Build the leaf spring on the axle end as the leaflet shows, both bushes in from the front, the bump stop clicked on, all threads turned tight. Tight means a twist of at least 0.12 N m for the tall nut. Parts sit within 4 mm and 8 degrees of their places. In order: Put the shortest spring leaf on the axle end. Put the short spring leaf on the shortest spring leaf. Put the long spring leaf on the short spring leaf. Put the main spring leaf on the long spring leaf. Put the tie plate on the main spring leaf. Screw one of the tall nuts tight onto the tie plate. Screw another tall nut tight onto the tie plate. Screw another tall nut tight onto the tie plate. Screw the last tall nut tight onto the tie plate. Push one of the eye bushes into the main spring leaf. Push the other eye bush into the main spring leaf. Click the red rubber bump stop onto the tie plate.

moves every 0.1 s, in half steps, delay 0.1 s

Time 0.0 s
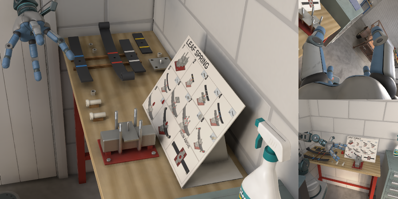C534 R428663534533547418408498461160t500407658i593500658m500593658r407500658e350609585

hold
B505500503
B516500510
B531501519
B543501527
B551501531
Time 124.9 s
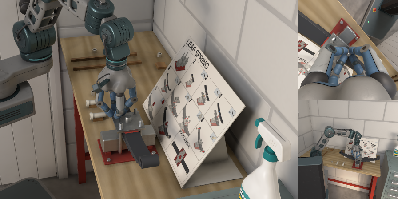C534 R485698522500600501482499598011t500486656i516500657m500516657r484500657e435620572

R500498500498606501500
R501498502500606500500
R501498502500606500500e499504503
R501498502500606500500
R500498500500608500500
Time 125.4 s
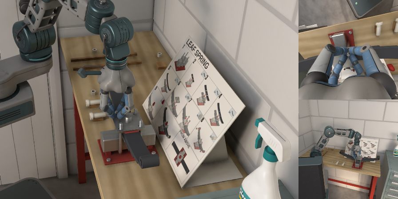C534 R485698522500600500571500570011t500486656i516500657m500516657r484500657e435620573

R502498499500606500500
R502498499500606500500
R502498499500606500500
R502498499500606500500
R501498497500606500500
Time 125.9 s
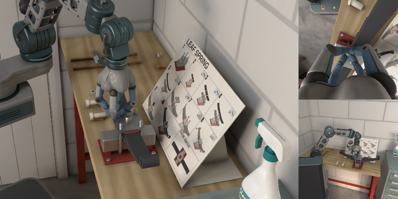C534 R485698523500600500598500481011t500485656i516500657m500516657r484500657e435620573

R501498497500608500500
R501498497500608500500e501506502
R501498497500606500500
R499498498497606499500
R501500497500606500500
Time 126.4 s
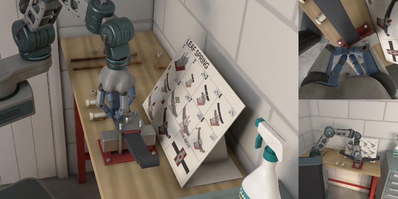C534 R485698523500600500540500408011t500485656i516500657m500516656r484500657e435621573

R499498498500606500500
R499498498500606500500
R499498498500608500500
R499498498500608500500
R499498498500606500500e499504503
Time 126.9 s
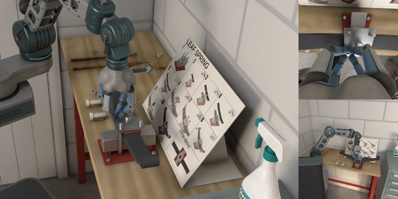C534 R485698523500600500446500416011t500485656i516500657m500516656r484500657e436620573

R499498498498606501500
R499498498498606501500
R499498498500608500500
R497498499499600498500
R497498499500564500500
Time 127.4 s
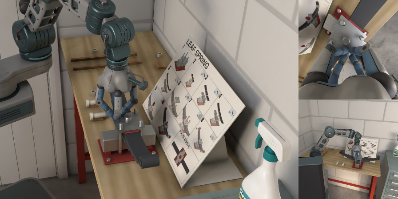C534 R485698522499600500401499487011t500486656i516500657m500516657r483500657e436620572

R499498498500524500500
hold
R498498501
hold
Rt500506497i489500494m500489494r512500494
R498494501t500501500i499500500m500501500r499500500
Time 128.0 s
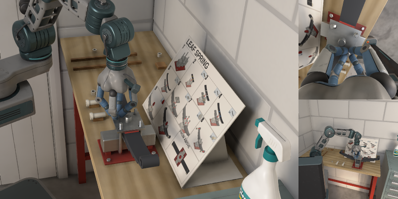C534 R485698522500600500401500515011t500485656i516500657m500516656r483500657e435620573

R498490501500476500500t500498500i502500500m500502500r498500500
R500490500500432500500t500498500i502500500m500503500r497500500
R500492500500398500500
R500498500500388500500m500501500r499500500e501504502
R500500500500388500500t500498500i502500500
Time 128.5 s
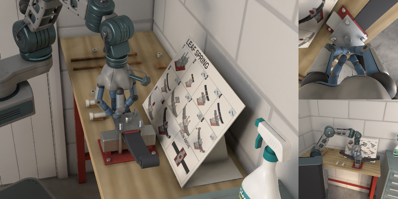C534 R485696522500600500407500464017t500483657i518500657m500519657r480500657e435620573

R499500503500388500500
R500500500500388500500t500498500m500501500
R500500500500386500500i501500500r499500500
R500500500500386500500t500499500
R500500500500388500500e501504502
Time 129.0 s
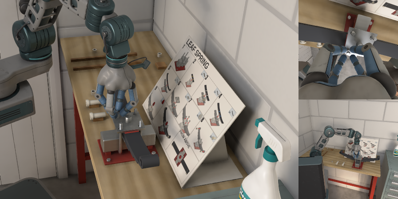C534 R485696523500600500483500401020t500480657i520500657m500520657r480500657e435620573

R500500500500388500500
R500500500500388500500
R499500498500388500500
R499500498500388500500m500500501
R500498500500388500500
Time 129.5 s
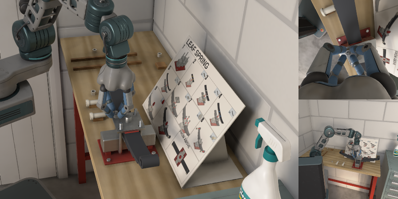C534 R485696522501600500576500435021t500480657i520500657m500520657r479500657e435620573

R501498502498388501500
R500500500498388501500e504506502
R500500500500388500500
R500500500500388500500
R500500500500386500500
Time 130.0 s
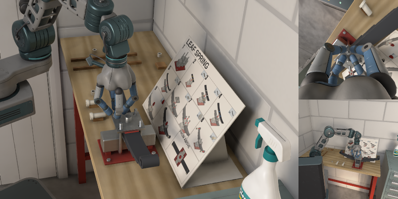C534 R485696522501600500595499531021t500480657i520500657m500520658r479500657e435620573

R500500500500386500500
R500500500500388500500
R500500500500388500500
R500500500500388500500
R500502500500388500500e501506502
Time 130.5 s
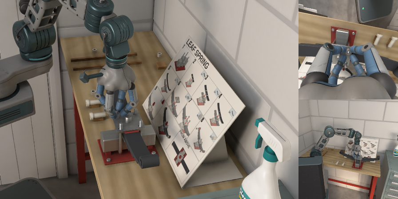C534 R485696522500600501522499597021t500480657i520500657m500520658r479500657e435620572

R500504500500388500500
R498506501499412498500
R500508500499456498500
R500508500500488500500t500504501i495500500m500494500r505500500
hold
